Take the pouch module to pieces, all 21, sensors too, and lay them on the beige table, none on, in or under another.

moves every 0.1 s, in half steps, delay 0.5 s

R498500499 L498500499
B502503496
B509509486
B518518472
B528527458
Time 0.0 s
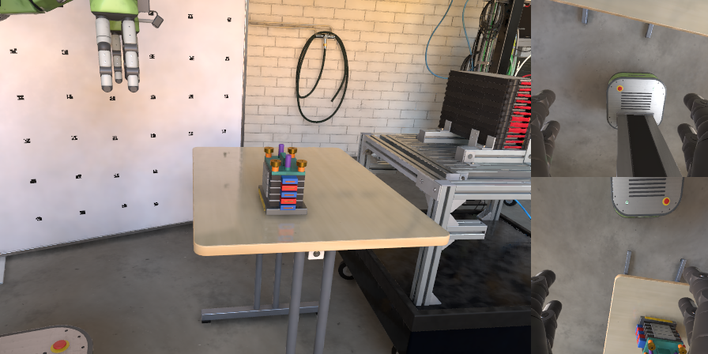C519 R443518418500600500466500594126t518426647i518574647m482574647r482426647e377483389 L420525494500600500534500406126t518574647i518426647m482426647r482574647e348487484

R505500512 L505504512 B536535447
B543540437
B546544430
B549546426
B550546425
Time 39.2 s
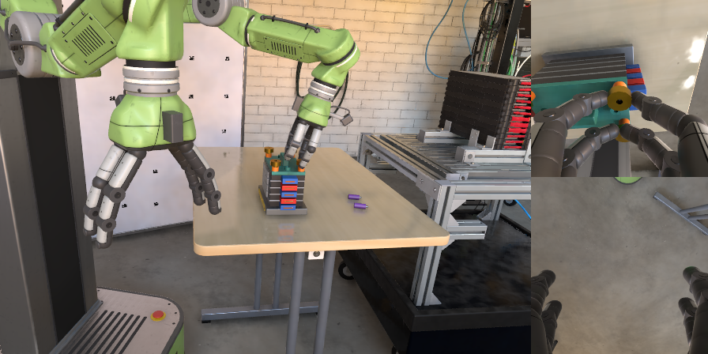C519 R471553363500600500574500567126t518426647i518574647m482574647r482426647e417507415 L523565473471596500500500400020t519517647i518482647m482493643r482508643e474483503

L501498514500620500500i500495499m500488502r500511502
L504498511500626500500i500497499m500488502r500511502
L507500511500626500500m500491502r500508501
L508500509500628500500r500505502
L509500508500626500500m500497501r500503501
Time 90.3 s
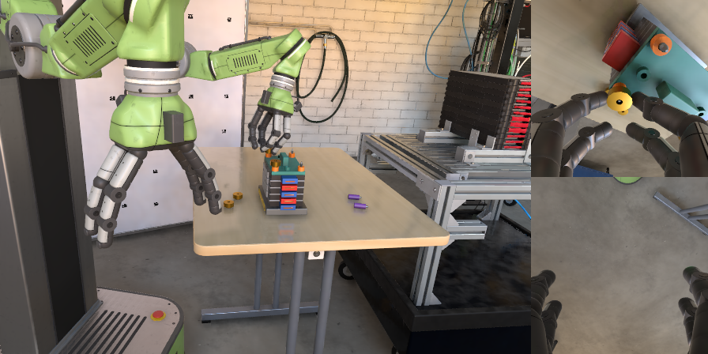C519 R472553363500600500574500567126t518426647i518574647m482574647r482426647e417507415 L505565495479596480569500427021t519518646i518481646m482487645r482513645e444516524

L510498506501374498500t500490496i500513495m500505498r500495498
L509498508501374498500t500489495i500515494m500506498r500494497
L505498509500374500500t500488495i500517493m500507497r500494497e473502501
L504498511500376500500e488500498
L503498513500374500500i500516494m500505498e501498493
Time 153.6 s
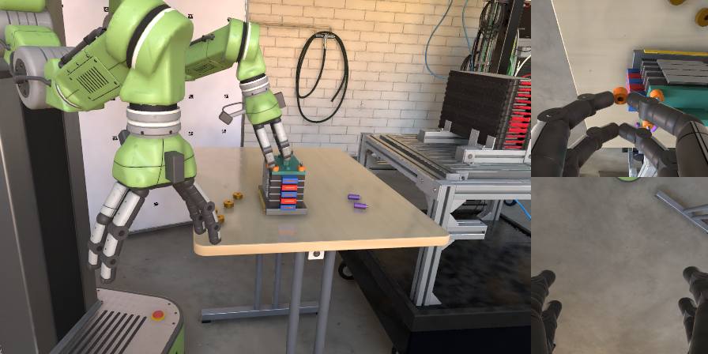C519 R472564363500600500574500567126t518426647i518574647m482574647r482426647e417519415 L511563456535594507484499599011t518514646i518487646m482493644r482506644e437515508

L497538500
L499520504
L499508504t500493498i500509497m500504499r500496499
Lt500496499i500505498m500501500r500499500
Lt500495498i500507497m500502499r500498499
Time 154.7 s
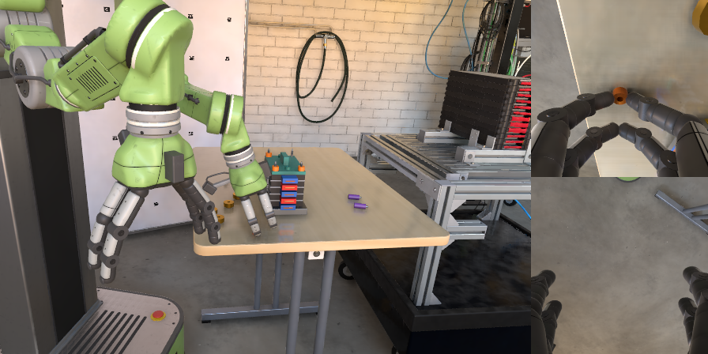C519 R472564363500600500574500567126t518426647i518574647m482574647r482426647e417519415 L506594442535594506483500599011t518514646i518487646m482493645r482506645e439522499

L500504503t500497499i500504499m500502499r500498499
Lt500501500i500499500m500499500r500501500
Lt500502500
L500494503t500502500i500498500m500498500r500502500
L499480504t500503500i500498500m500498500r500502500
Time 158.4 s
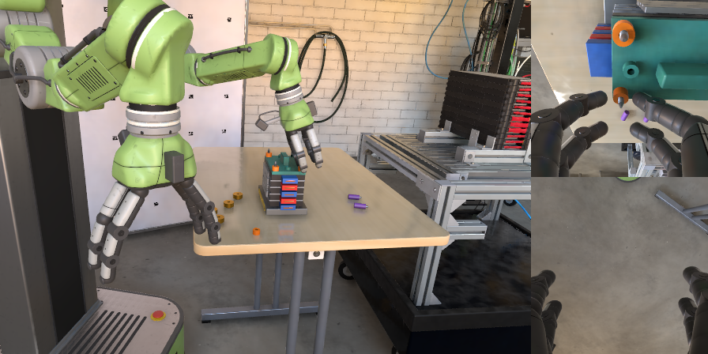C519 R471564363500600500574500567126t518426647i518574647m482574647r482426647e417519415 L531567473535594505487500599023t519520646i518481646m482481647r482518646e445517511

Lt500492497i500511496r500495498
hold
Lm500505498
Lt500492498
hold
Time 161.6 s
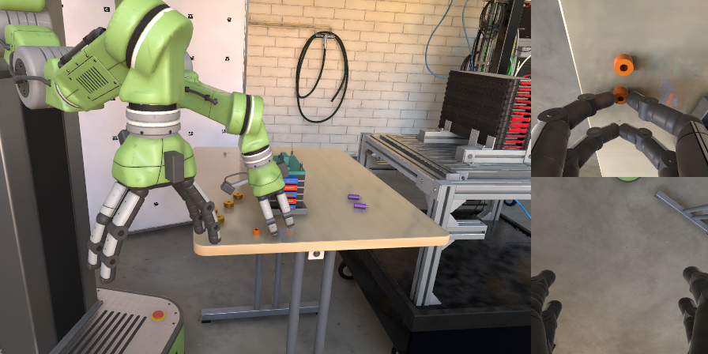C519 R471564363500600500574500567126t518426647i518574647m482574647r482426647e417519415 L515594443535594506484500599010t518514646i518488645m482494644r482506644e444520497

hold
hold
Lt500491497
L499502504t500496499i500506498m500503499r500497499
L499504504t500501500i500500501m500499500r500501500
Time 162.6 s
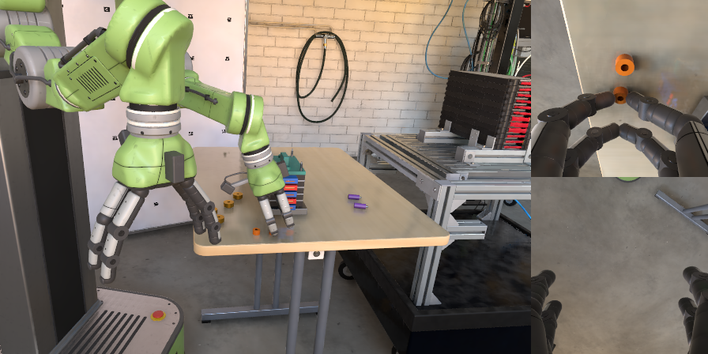C519 R472564363500600500574500567126t518426647i518574647m482574647r482426647e417519415 L515594442535594506484500599010t519514646i518487646m482494644r482506644e444520497

L498412522t500504500m500490502r500510502
L497390541m500491502r500509502
L497382560m500494502
L497386578502502501500r500503501
L495400593
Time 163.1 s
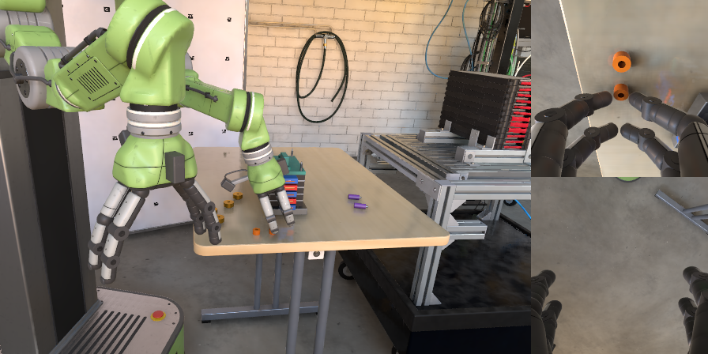C519 R472564363500600500574500567126t518426647i518574647m482574647r482426647e417519415 L516591443535594506484500599017t518517646i518484646m482491644r482510644e444520497

L494434613502502501500m500499500
L493466630
L492494640r500501500
L491508639503500500500
L492514621
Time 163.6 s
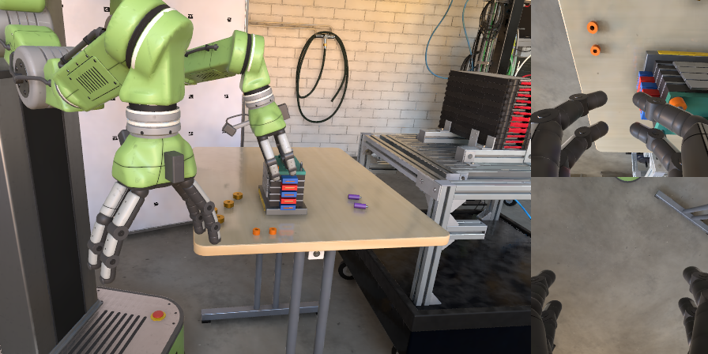C519 R472564363500600500574500567126t518426647i518574647m482574647r482426647e417519415 L515564457535594505485501599025t518521646i518479646m482480647r482520646e439516506

L494510597
L497506557
hold
L499500504
L499500502500500500500
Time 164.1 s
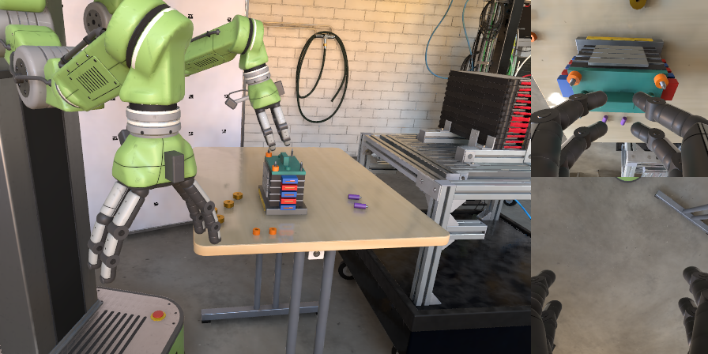C519 R472564363500600500574500567126t518426647i518574647m482574647r482426647e417519415 L513559489535594504487501599025t518521646i518479646m482479647r482521646e427516523

hold
hold
L499518502
L499536502
L499540502500502500500
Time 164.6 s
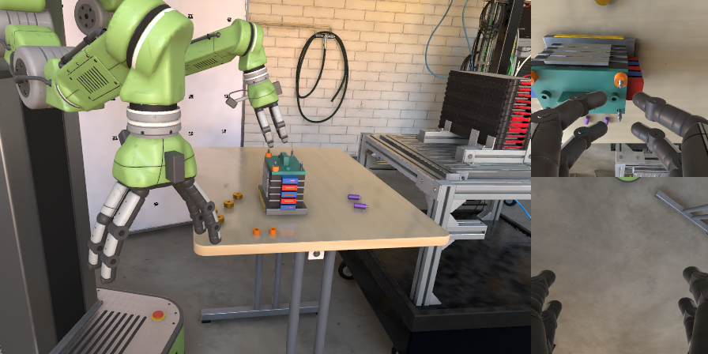C519 R472564363500600500574500567126t518426647i518574647m482574647r482426647e417519415 L512560499535594505486500599025t518521646i518479646m482479647r482521646e422518527

L499528502
L499516502
hold
Li500499501m500499500
hold
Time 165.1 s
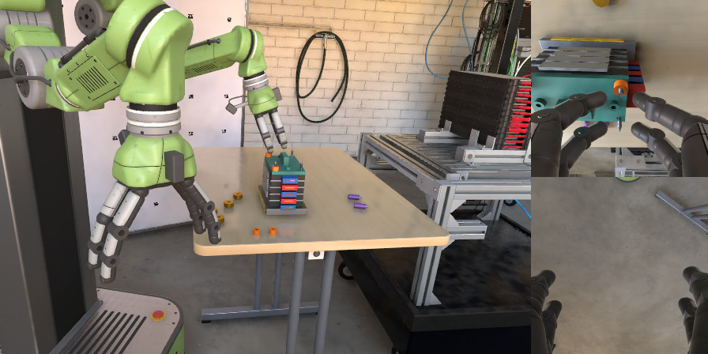C519 R472564363500600500574500567126t518426647i518574647m482574647r482426647e417519415 L512565499535594505487500599025t518521646i518479646m482479647r482521646e421519527

Lt500498500i500501501m500502500r500498500
Lt500492500i500506501m500504500r500492500
Lt500491500i500509501r500490500
Lt500496500i500504500m500504500r500495500
L497504503t500501500i500505500m500504500r500495500
Li500504500m500504500
Lt500499500i500501500m500502500r500499500
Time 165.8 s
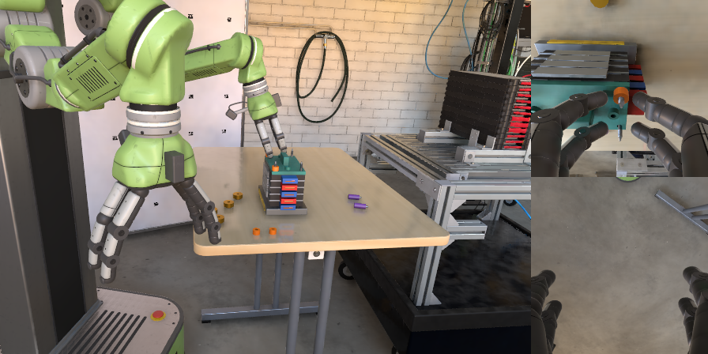C519 R472564363500600500574500567126t518426647i518574647m482574647r482426647e417519415 L512567498535594504487500599024t518520646i518480646m482480646r482521646e421520527

Lt500494498i500505498m500504498r500495498
Lt500490496i500510496m500509496r500490495
Lt500488495i500514494m500512494r500487493
Lm500509496r500490495
Lm500507497r500493497
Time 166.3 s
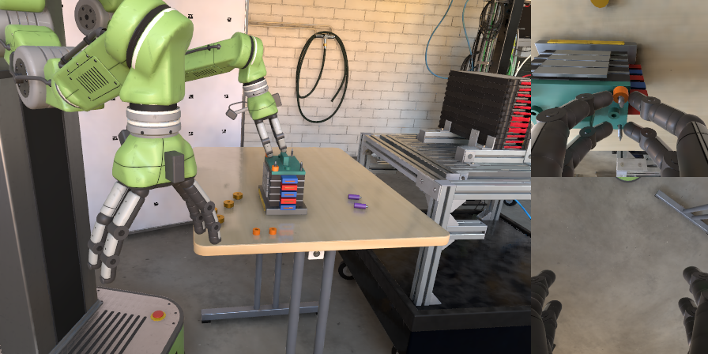C519 R472564363500600500574500567126t518426647i518574647m482574647r482426647e417519415 L512567498535594504487500599015t518516647i518486646m482486646r482512647e421520527

L499496502
L499490502
L499474502t500492497i500511496m500505498r500495498
L495460496t500495498i500506498m500500501r500500501
L488454471t500496499i500505499m500499501r500501501
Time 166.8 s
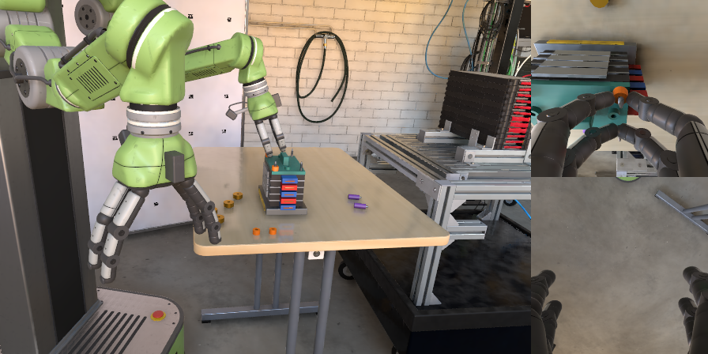C519 R472564363500600500574500567126t518426647i518574647m482574647r482426647e417519415 L512567499535594504487500599010t518514646i518487645m482493643r482505643e421520527

Re500498500 L476460441500498500500e514498486
L466476406e521504475
L460494383500496500500t500495498i500508497m500502499r500498499e525500467
L456518375t500494497i500509496m500503498r500497498e523496460
L456544382500496500500t500492497i500511496m500505498r500495498e520504457
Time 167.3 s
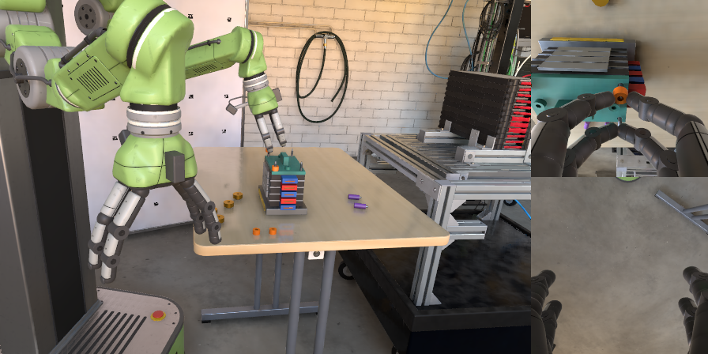C519 R472564363500600500574500567126t518426647i518574647m482574647r482426647e417519415 L512563498535594504487500599011t518514646i518487645m482492644r482505644e421519527

L461576400499496502500t500491497i500512496m500506498r500494498
L469600419499496502500t500490496i500513495m500507497r500493497
L476616441m500507497
L483620457497498500500i500514494
L491598477
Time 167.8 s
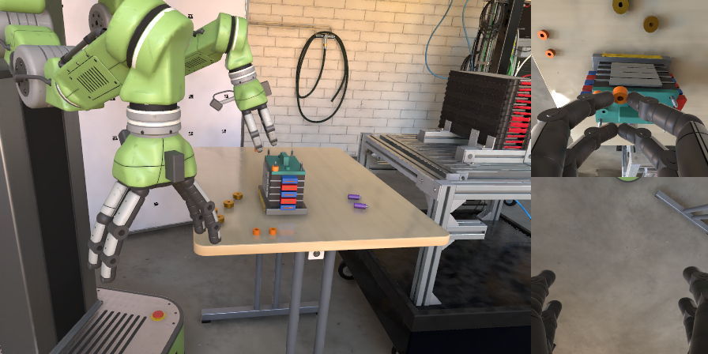C519 R472564363500600500574500567126t518426647i518574647m482574647r482426647e417519415 L504559474535593506485499599011t518514646i518487646m482492644r482506644e426518521

L494568492
L497538500
L497520503
L500508503498500499500t500492497i500511496m500505498r500495498
Lt500495499i500507498m500501500r500500499
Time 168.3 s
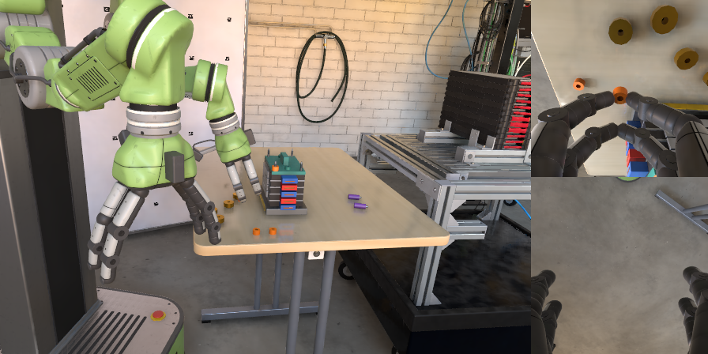C519 R472564363500600500574500567126t518426647i518574647m482574647r482426647e417519415 L497584454534594508482498598010t518513646i518487646m482493644r482505644e430523511

Lt500496499i500506498m500499500r500501500
Lt500495498i500508497m500501499r500499499
L499500502t500494497i500510496m500503498r500496498
hold
Lm500503499
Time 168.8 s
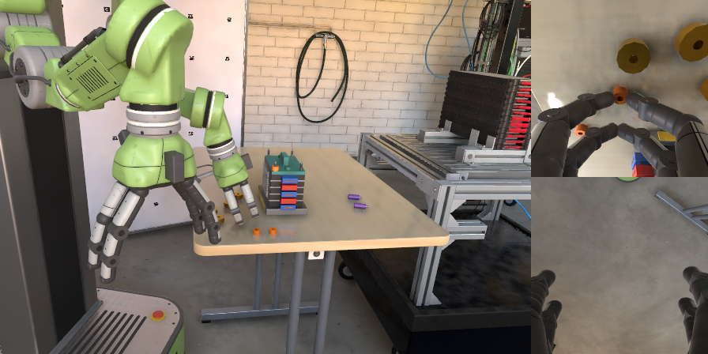C519 R471564363500600500574500567126t518426647i518574647m482574647r482426647e417519415 L497594453535594507481500598010t518513646i518487646m482492644r482505644e430526511

Lr500497499
Lt500494498i500508497
L500500503t500498499i500503499m500501500r500499500
L499502504t500501500i500499500m500499500r500501500
Li500499500
Lt500502500i500498500m500498500r500502500
L499494502t500503500i500498500m500497500r500503500
L499482502t500505500i500495500m500495500r500506500
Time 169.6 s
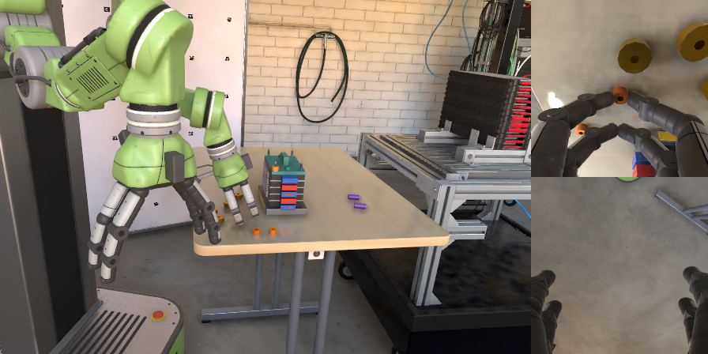C519 R472564363500600500574500567126t518426647i518574647m482574647r482426647e417519415 L497594453535594507481500598011t518514646i518487646m482492644r482505644e430526510

L502448504t500505500i500494500m500492501r500510501
L505414507500502500500t500503500m500492502r500510502
L513386513500504500500m500493502r500508502
L525374523500504500500i500499501r500505502
L546386544500504500500r500503501
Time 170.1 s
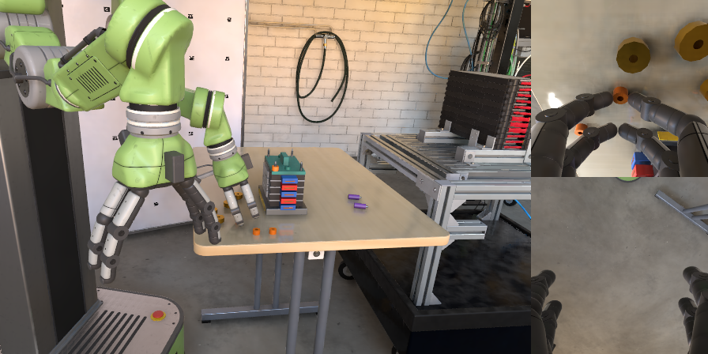C519 R472564363500600500574500567126t518426647i518574647m482574647r482426647e417519415 L497594453535594507481500598015t518516646i518485646m482490644r482507644e430526511

L568410565500506500500
L575448573
L570478566
L545496546503502500500
L519498521
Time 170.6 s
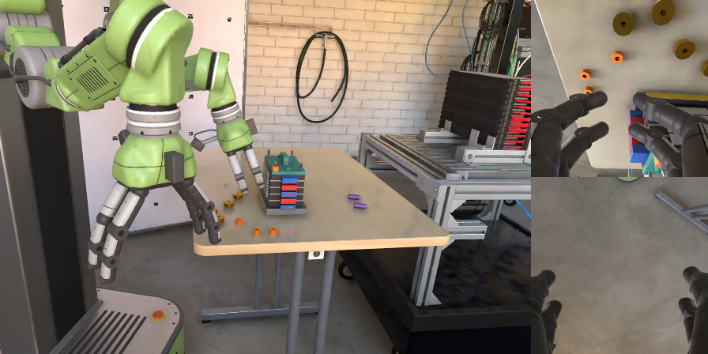C519 R471564363500600500574500567126t518426647i518574647m482574647r482426647e417519415 L499572455535594506484500599025t518521646i518479646m482481646r482519646e430520512

L500500506501500498500
hold
hold
L497514500
L497534500
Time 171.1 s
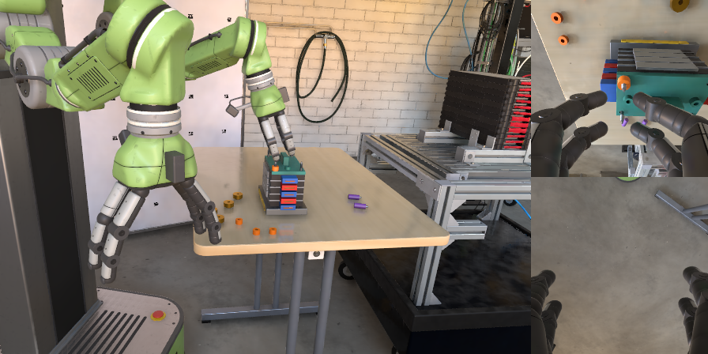C519 R472564363500600500574500567126t518426647i518574647m482574647r482426647e417519415 L515560470534594504487500599026t518521646i518479647m482480646r482520646e435517515

L499540502
L499532502
L499516502
hold
hold
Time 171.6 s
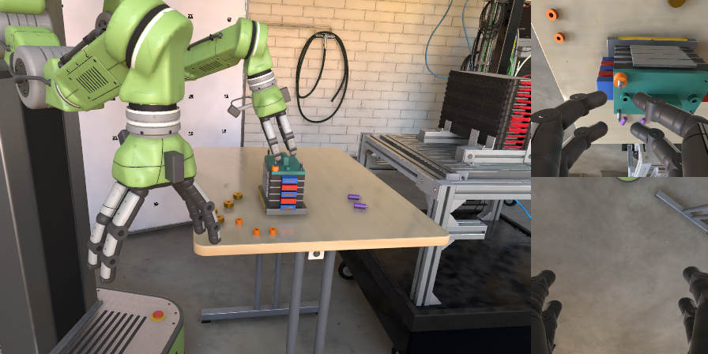C519 R472564363500600500574500567126t518426647i518574647m482574647r482426647e417519415 L516561471535594505487500599026t518521646i518479647m482480646r482520646e434517515

L499502502t501501501r500501500
Lt501500501i500502500m500500501r500499500
Lt500494501i500506500m500506501r500495501
Lt500490500m500509500r500490500
Lt500495500i500506500m500506500r500495500
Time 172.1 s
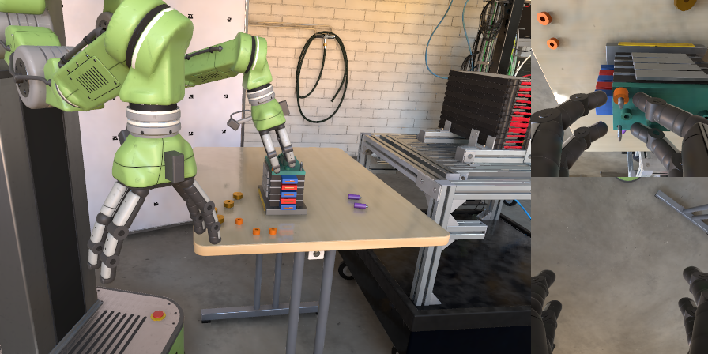C519 R471564363500600500574500567126t518426647i518574647m482574647r482426647e417519415 L516567471535594505487499599025t518521646i518479647m482480646r482520646e434520515

L499504502t500494500i500506500m500505500r500494500
Lt500497498i500505498m500504498r500496498
Lt500493497i500510496m500509496r500491496
Lt500489495i500515493m500513494r500487494
Li500514494r500490495
Li500514494r500492497
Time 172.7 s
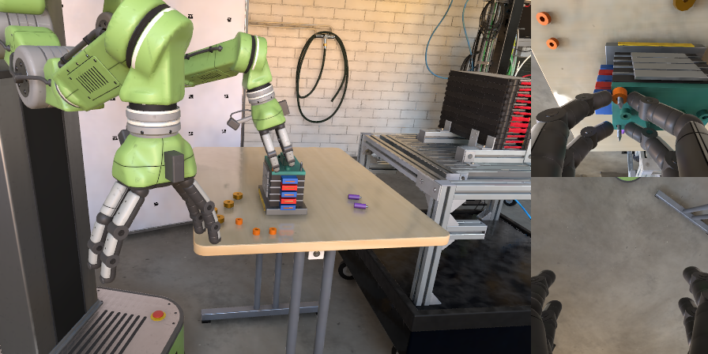C519 R471564363500600500574500567126t518426647i518574647m482574647r482426647e417519415 L516567471535594505487499599014t518515647i518485647m482487647r482514647e434519515

hold
hold
L499498502
L499490502
L499474502
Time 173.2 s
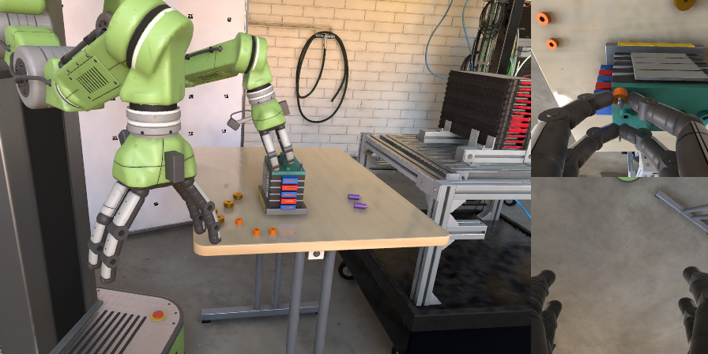C519 R472564363500600500574500567126t518426647i518574647m482574647r482426647e417519415 L516567471535594505487499599011t518514646i518487646m482494644r482506644e434519515

L497458497t501493498i500510496m500503499r500497499
L481454479t500496499i500506498m500499500r500501500
L462464455m500501500
L443506431500498500500m500500501
L432550417500496500500
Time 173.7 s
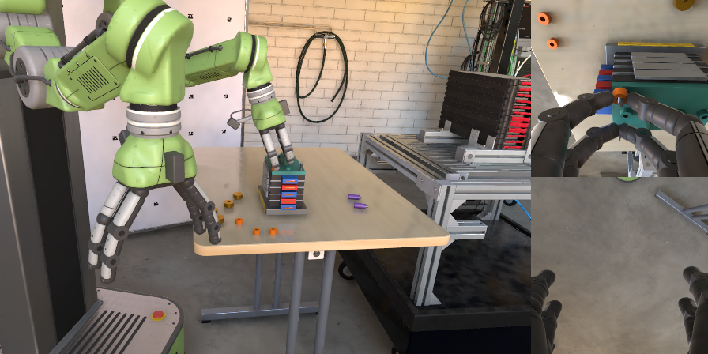C519 R472564363500600500574500567126t518426647i518574647m482574647r482426647e417519415 L516566471535594505487499599010t518513646i518487646m482494644r482506644e434519515

L430582415500496500500t500495498i500507497m500501499
L435596419499496502500t500494498i500509497m500503498r500497499
L438604425497496500500t500493497i500510496m500504497r500496498
L444604432t500492497i500512496m500505498r500494498
L461588457t500491496i500513494m500506497r500493497
